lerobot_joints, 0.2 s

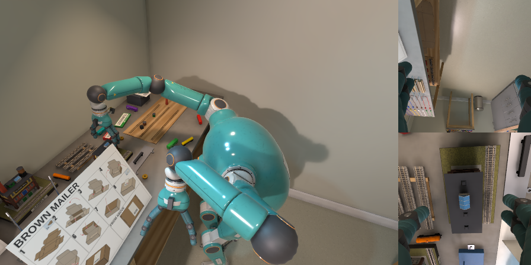R joints 128 48 -79 67 -77 97 71, 612 -112 149, 5 0 -100, -92 39 -4, 95, tips 0 -56 148, 12 57 149, -12 57 149. L joints 57 129 3 138 -63 104 -145, 299 381 207, 12 47 -88, -96 27 1, 126, tips 0 75 145, 12 -74 147, -12 -74 147. Torso joints 387. Base. Camera 273 717 866, -9 -77 -63, -100 6 6
{"right_j1.pos": 127.8, "right_j2.pos": 47.8, "right_j3.pos": -78.9, "right_j4.pos": 66.9, "right_j5.pos": -77.3, "right_j6.pos": 97.3, "right_j7.pos": 70.8, "right_grip.pos": 76, "right_thumb_x.pos": 0.0, "right_thumb_y.pos": -55.7, "right_thumb_z.pos": 147.9, "right_index_x.pos": 11.5, "right_index_y.pos": 56.9, "right_index_z.pos": 149.1, "right_middle_x.pos": -11.5, "right_middle_y.pos": 56.6, "right_middle_z.pos": 149.0, "left_j1.pos": 57.4, "left_j2.pos": 128.9, "left_j3.pos": 2.9, "left_j4.pos": 137.6, "left_j5.pos": -63.4, "left_j6.pos": 104.3, "left_j7.pos": -144.8, "left_grip.pos": 100, "left_thumb_x.pos": 0.0, "left_thumb_y.pos": 75.2, "left_thumb_z.pos": 145.4, "left_index_x.pos": 11.5, "left_index_y.pos": -74.1, "left_index_z.pos": 146.5, "left_middle_x.pos": -11.5, "left_middle_y.pos": -74.1, "left_middle_z.pos": 146.5, "t1.pos": 386.9, "forward.pos": 0.0, "left.pos": 0.0, "turn_left.pos": 0.0}

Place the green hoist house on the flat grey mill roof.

{"right_j1.pos": 127.8, "right_j2.pos": 47.8, "right_j3.pos": -78.9, "right_j4.pos": 67.0, "right_j5.pos": -77.3, "right_j6.pos": 97.3, "right_j7.pos": 70.8, "right_grip.pos": 100, "right_thumb_x.pos": 0.0, "right_thumb_y.pos": -74.6, "right_thumb_z.pos": 145.3, "right_index_x.pos": 11.5, "right_index_y.pos": 73.2, "right_index_z.pos": 146.7, "right_middle_x.pos": -11.5, "right_middle_y.pos": 73.0, "right_middle_z.pos": 146.6, "left_j1.pos": 57.4, "left_j2.pos": 128.9, "left_j3.pos": 2.9, "left_j4.pos": 137.6, "left_j5.pos": -63.4, "left_j6.pos": 104.3, "left_j7.pos": -144.8, "left_grip.pos": 100, "left_thumb_x.pos": 0.0, "left_thumb_y.pos": 75.2, "left_thumb_z.pos": 145.4, "left_index_x.pos": 11.5, "left_index_y.pos": -74.1, "left_index_z.pos": 146.5, "left_middle_x.pos": -11.5, "left_middle_y.pos": -74.1, "left_middle_z.pos": 146.5, "t1.pos": 386.9, "forward.pos": 0.0, "left.pos": -0.1, "turn_left.pos": 0.0}
